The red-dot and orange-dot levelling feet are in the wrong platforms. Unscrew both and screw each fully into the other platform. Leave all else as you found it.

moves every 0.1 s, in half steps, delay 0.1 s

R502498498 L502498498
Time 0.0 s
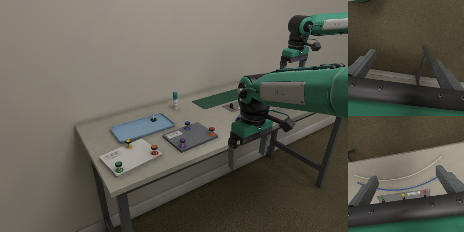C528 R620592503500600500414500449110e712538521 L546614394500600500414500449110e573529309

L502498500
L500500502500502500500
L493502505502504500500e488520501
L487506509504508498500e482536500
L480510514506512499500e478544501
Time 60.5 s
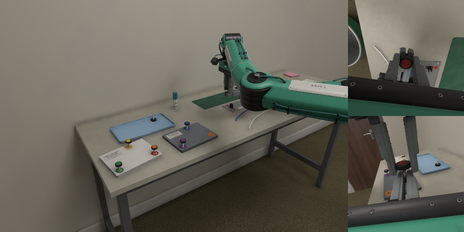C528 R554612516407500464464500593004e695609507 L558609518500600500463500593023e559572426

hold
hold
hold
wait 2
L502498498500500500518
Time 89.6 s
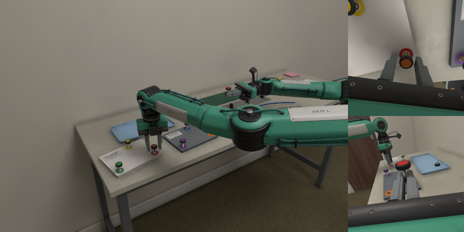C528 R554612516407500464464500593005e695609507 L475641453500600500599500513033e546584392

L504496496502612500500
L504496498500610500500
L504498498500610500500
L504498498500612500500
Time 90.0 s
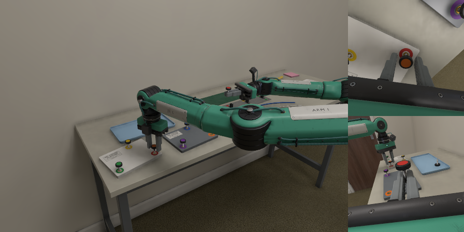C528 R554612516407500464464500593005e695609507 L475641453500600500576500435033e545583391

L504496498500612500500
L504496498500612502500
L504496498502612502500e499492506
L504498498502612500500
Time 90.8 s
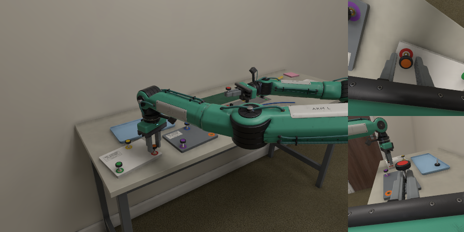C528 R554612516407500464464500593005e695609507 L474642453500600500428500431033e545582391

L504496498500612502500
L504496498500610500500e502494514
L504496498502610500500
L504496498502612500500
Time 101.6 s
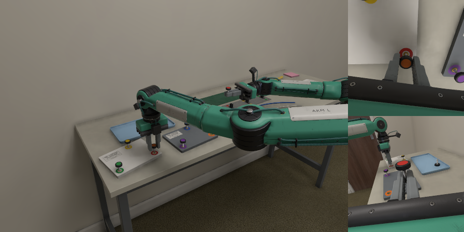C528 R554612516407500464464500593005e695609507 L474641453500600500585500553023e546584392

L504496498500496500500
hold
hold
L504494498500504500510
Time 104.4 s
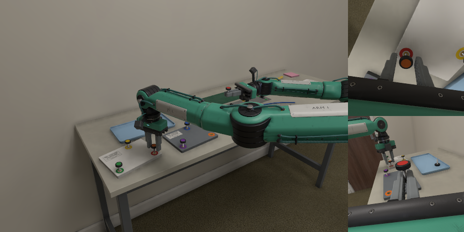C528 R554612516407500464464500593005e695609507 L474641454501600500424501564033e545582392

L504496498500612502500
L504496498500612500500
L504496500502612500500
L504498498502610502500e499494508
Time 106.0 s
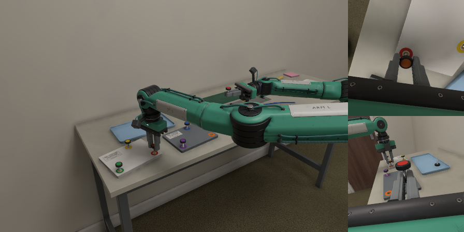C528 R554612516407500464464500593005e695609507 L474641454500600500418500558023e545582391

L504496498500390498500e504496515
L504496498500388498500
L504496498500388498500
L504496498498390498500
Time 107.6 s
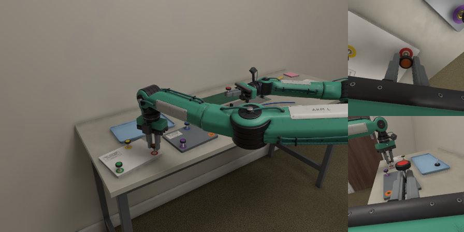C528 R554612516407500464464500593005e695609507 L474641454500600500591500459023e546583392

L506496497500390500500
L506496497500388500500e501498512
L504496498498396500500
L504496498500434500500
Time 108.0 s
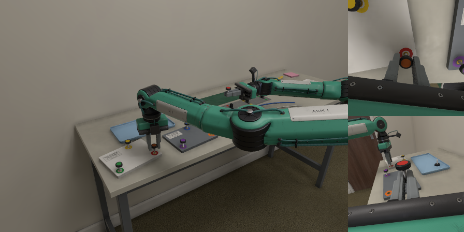C528 R554611516407500464464500593005e695608507 L474641453500600500588500548023e546583392

L504496498500476500500
hold
hold
L504496498500504500510
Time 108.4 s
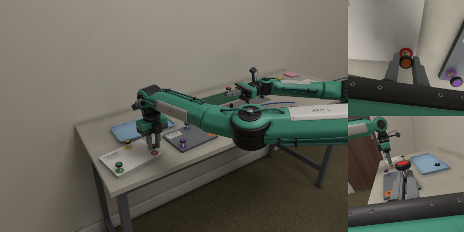C528 R554612516407500464464500593005e695609507 L474641453500600500582500557023e546584392

L504496500500516500500
L504496500500552500500
L504498498500590500500
L504498496500608500500
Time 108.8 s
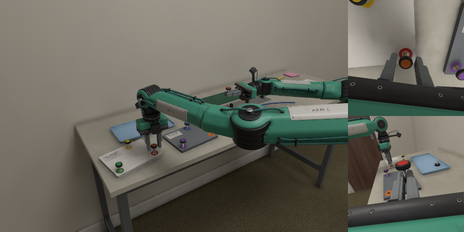C528 R554612516407500464464500593005e695609507 L474641454500600500594500533033e546584393

L504496498502612500500
L504496498502612500500e499490510
L504496498500610500500
L504496498500610502500
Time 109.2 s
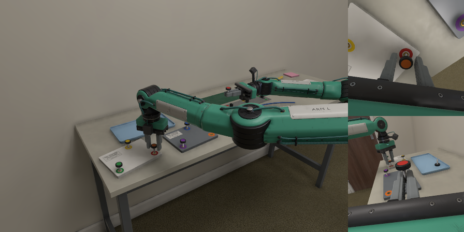C528 R554612516407500464464500593005e695609507 L474641453500600500588500452033e546583392

L506496499502612500500
L504498496500612500500
L504496498500612500500
L504496500500610500500
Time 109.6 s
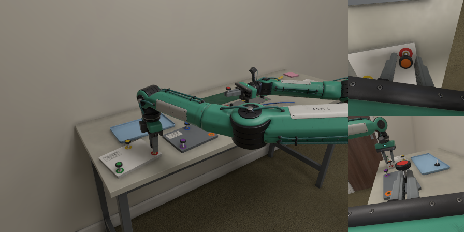C528 R554612516407500464464500593005e695609507 L474641453500600500523500403033e545583392

L504496498502612500500
L504496498502612502500e499496508
L504496498500612502500
L504496498500612500500
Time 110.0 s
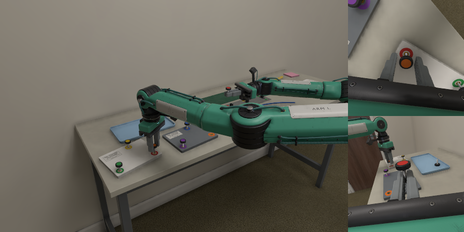C528 R554612516407500464464500593005e695609507 L474641454500600500444500417033e545582392

L504498498500612500500
L504498498500610502500
L504496498502610502500e499496510
L504496498500612500500
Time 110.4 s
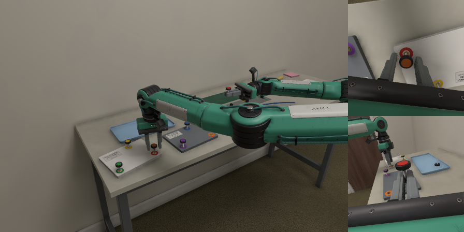C528 R554612516407500464464500593005e695609507 L474641454500600500400500497033e545582391

L504496498500612500500
L504498498500610500500
L504496496502612500500e501496510
L504496498502612502500
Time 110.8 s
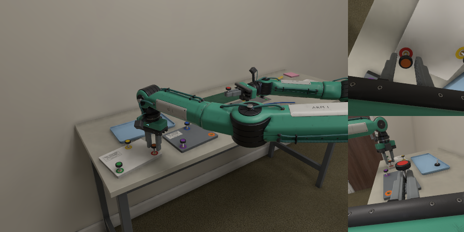C528 R554612516407500464464500593005e695609507 L474641454501600500423501564033e545582392

L502496498502610502500
L504496498500610500500
L504496498500612502500
L504496498502612502500e499496510
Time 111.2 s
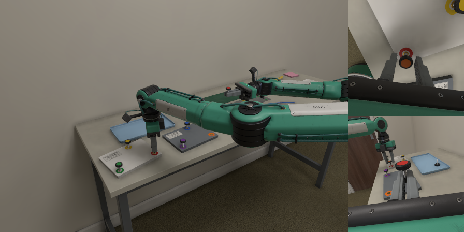C528 R554612516407500464464500593005e695609507 L474641454501600500496500600033e545581392

L504498498500604500495
L504496498500562500500
L504496500500510500495
L502496498500452500500
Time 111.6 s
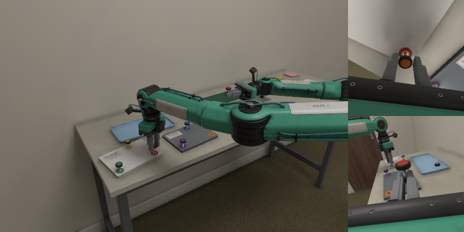C528 R554612516407500464464500593005e695609507 L474641454500600500552500586024e545581392

L504496498500408500495
L504496498500392500500
L504496498500390500495e503496510
L504496498500388500500
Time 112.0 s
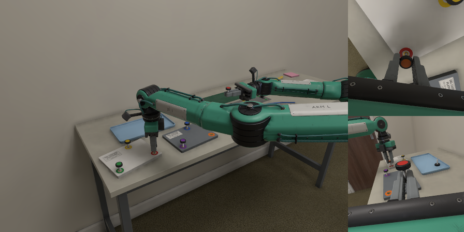C528 R554612516407500464464500593005e695609507 L474641454500600500489500599023e545581392

L504496498500388500500
L504496498498388500504
L504496498498388500500
L504496496500388500500
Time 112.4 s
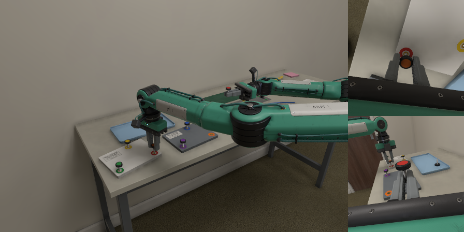C528 R554612516407500464464500593005e695609507 L474641454500600500419500558023e545581392

L504496496500388498500
L504496498500388498500e504498519
L506496499498390498500
L506496499498390498500
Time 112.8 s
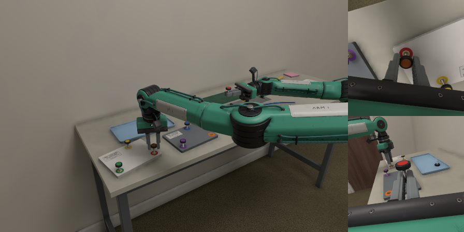C528 R554612516407500464464500593005e695609507 L474641454500600500402500479023e545582391

L506496499500388498500
L506496499500388500500
L506496499500388500500e500496514
L506496499500388498500
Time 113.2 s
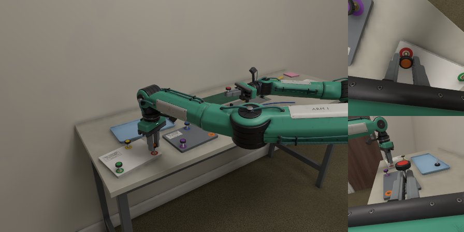C528 R554612516407500464464500593005e695609507 L474641454500600500460500408023e545582392

L504496498500388498500
L504496498500390500500
L504496498500388500500
L504496498500388500500
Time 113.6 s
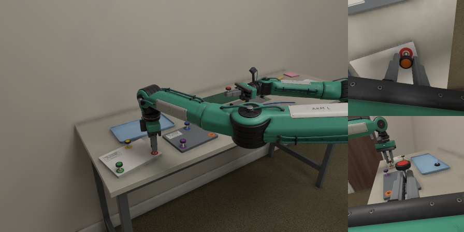C528 R554612516407500464464500593005e695609507 L474641454500600500531500405023e545582392

L504496498500388500500
L504494498500388500500e503498510
L504494498500388500500
L504492498500390500500
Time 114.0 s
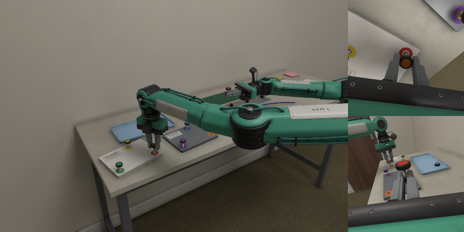C528 R554612516407500464464500593005e695609507 L474640454500600500591500460023e546583392

L504494498500390500500
L504494498500388500500
L504496498498396500500e504498517
L504496498498434500500
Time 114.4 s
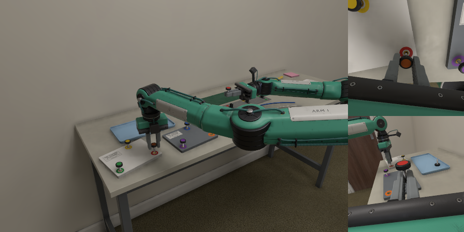C528 R554612516407500464464500593005e695609507 L474640454500600500592500540023e546584392

L504496498500476500500
hold
hold
L504480498500506500500
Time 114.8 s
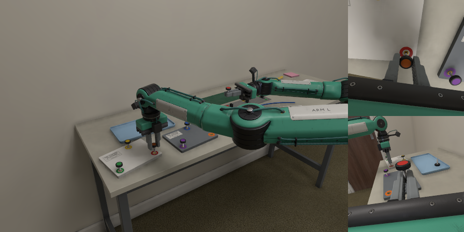C528 R554612516407500464464500593005e695609507 L474640454500600500582500557023e546583392

L508462501500512502500
L519440506500518502500
L533428514500522500500
L557434525500522498500
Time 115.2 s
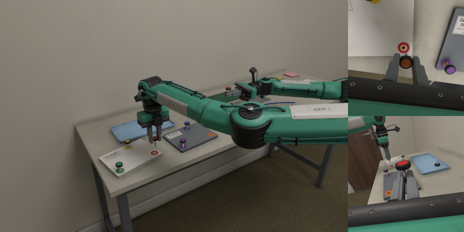C528 R554612516407500464464500593005e695609507 L478629455500600500589501546023e545580389

L580452538500522498500e496492483
L591470545500524500500
L595482547500524500500
L595492547500522498500
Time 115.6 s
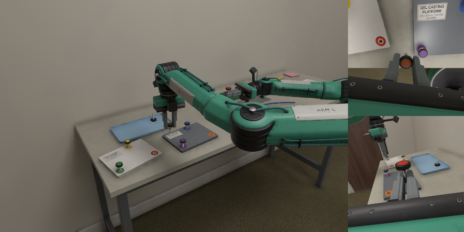C528 R554612516407500464464500593005e695609507 L496622464499600500595501530023e544580384

L595496547500522498500
L597502548500524498500e504510517
L597506548500524500500e507524525
L595514547500524500500e514548536
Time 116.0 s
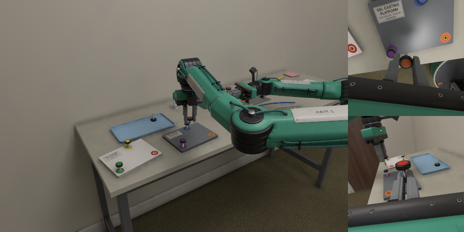C528 R554612516407500464464500593005e695609507 L513622473500600500599500515023e544582385

L591524545500522498500e517556540
L580534540500522498500e516544534
L567544532500522500500
L546550522500524500500
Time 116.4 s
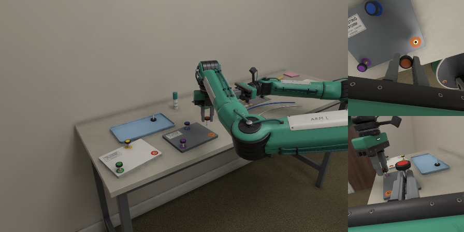C528 R554612516407500464464500593005e695609507 L533630483500600500600500496023e548593392

L525548511500522500500
L510538503500518500500
L504526500500512500500
L502510498502506500500
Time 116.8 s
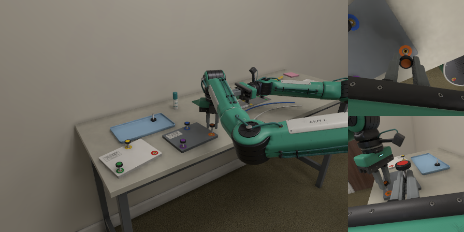C528 R554612516407500464464500593005e695609507 L536639485500600500598500482023e549597393

hold
hold
hold
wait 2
L502498500
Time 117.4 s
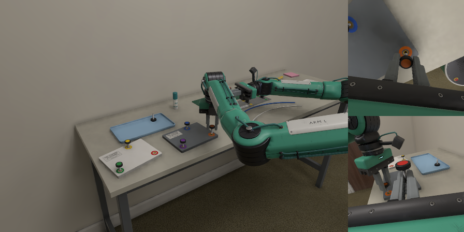C528 R554612516407500464464500593005e695609507 L536639485500600500598500482023e549597392

hold
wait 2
L502500498500494500500
L502504498500486500500
L502506500
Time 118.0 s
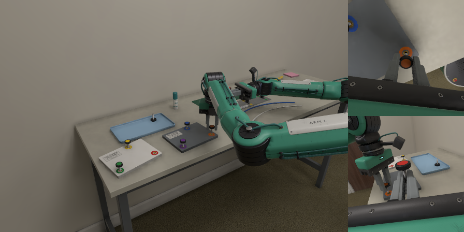C528 R554612516407500464464500593005e695609507 L536640485500600500599500485023e549597392

L502506500
L502502500500504500500
L502502498500514500500
L502502498500552500500
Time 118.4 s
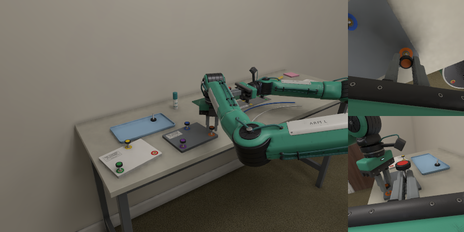C528 R554612516407500464464500593005e695609507 L536641485500600500599500486023e549598392

L502502498500590500500e498488504
L502502500500608502500
L502502500500612502500
L502502500500614500500
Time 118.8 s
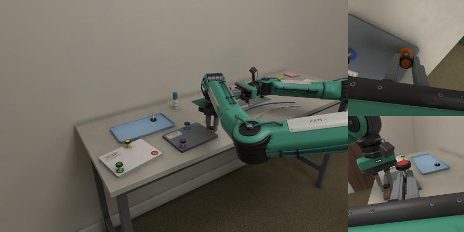C528 R554612516407500464464500593005e695609507 L536641485500600500562500422023e548595392

L502502500500612500500e498488504
L502502498500612500500
L502502498500612500500
L502502498502612500500
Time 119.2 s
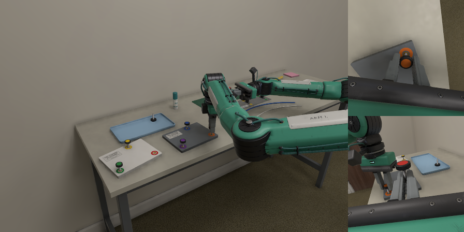C528 R554612516407500464464500593005e695609507 L536641485500600500494500400023e548593392

L502502500502614500500e498490502
L502502500500614500500
L502502500500614500500
L502502498500612500500
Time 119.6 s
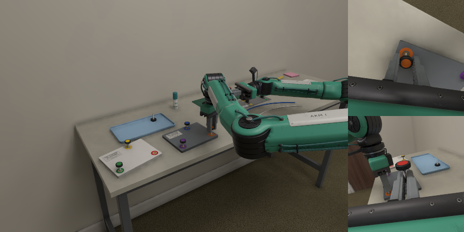C528 R554612516407500464464500593005e695609507 L536641485500600500422500438023e547591392

L502502498502612500500e498490502
L502502498500612500500
L502502498500614500500
L502502498500614500500
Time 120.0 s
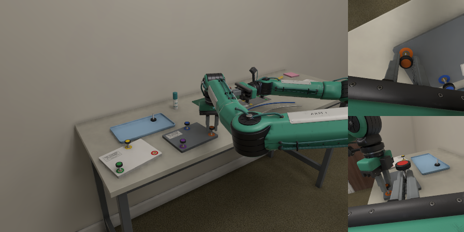C528 R554612516407500464464500593005e695609507 L536641485500600500401500516023e547589392

L502502498500614500500
L502502498500612500500e500492504
L502502498500612500500
L502502498500612500500
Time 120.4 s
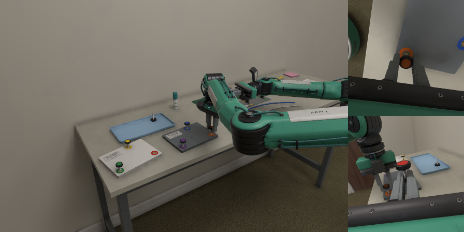C528 R554612516407500464464500593005e695609507 L536641485500600500445500584023e546588392

L502502498502614500500
L502502498502614500500e499494506
L502502498500612500500
L502502500500612500500
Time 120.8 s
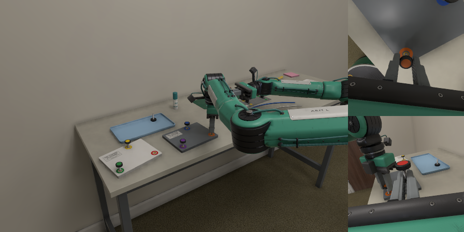C528 R554612516407500464464500593005e695609507 L536641485500600500526500597023e546586391

L502502500502614500500
L502502498502614500500e499494506
L502502498500606500500
L502502498500566500500
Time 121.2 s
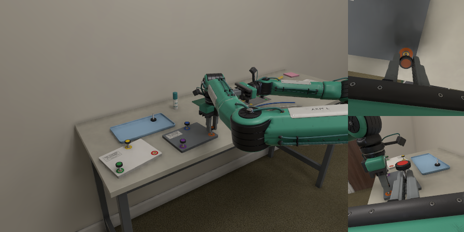C528 R554612516407500464464500593005e695609507 L536641485500600500592500538023e546584391

L502502498500526500500
hold
hold
L502502498500496500510
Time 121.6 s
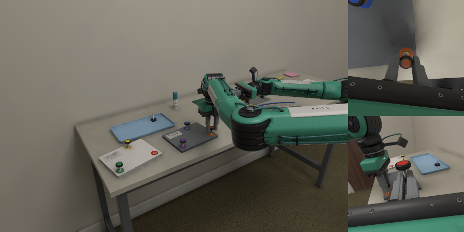C528 R554612516407500464464500593005e695609507 L536641485500600500596500528023e546584391

L502502498500486500500
L502502500500448500500
L502496500500410500500e502500504
L504496498500392500500
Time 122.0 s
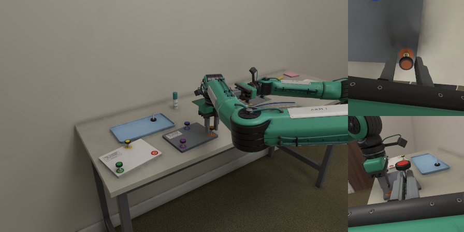C528 R554612516407500464464500593005e695609507 L535642485500600500579500561033e546585391

L502496498500390500500
L502498498500390500500
L502496500500388500500
L504496500498388500500
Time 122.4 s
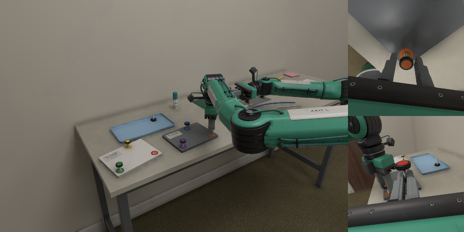C528 R554612516407500464464500593005e695609507 L535642485500600500519500598033e546586391

L504498498498390500500e503506508
L502498500500390500500
L502496500500388500500
L502496498498388500500e503506510
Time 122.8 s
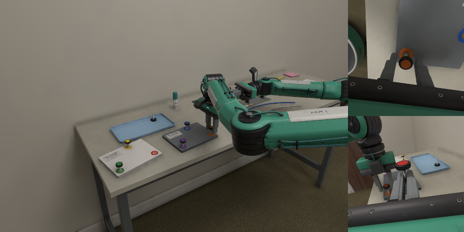C528 R554612516407500464464500593005e695609507 L535641485500600500440500580033e546588391

L504498498498390500500
L504498498500390500500
L502498498500388500500
L502496498498388500500e503504508
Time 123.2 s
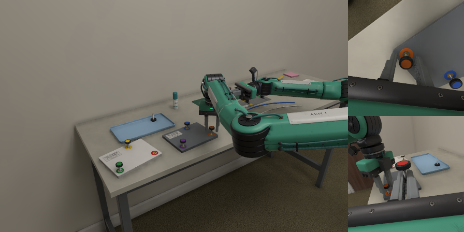C528 R554612516407500464464500593005e695609507 L536642485500600500400500510033e547589391

L502496500498390500500
L502496500500390502500
L502498498500388502500
L502498498500388500500e503508506
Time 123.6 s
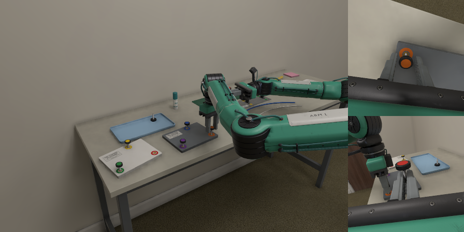C528 R554612516407500464464500593005e695609507 L536641485500600500426500433033e547591392

L502498498500388500500
L502496500500390500500
L504496500500390500500
L504498498500388500500e503510506
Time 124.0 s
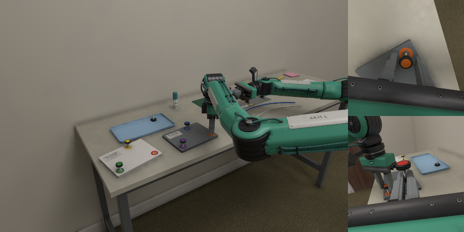C528 R554612516407500464464500593005e695609507 L536641485500600500499500400033e548593392

L502498498500390500500
L502496498500390500500
L502496500500390500500
L504498500500388500500e505510509
